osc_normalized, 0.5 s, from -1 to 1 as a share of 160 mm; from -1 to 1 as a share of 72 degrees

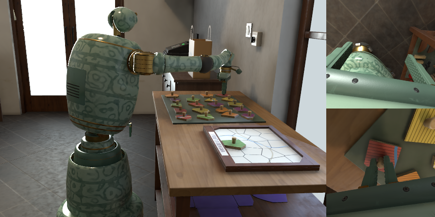R 695 -309 837, 0 0 -100, -93 -38 0, 14. L 348 255 492, -1 0 -100, 65 -76 0, 110. Base. Camera -820 -1322 1243, 68 68 -28, 71 -70 2

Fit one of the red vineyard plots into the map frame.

[-0.036, -0.039, 0.215, 0.000, 0.002, 0.010, 1.00, 0.000, 0.000, 0.000, 0.000, 0.000, 0.000, -1.00, 0.000, 0.000, 0.000]
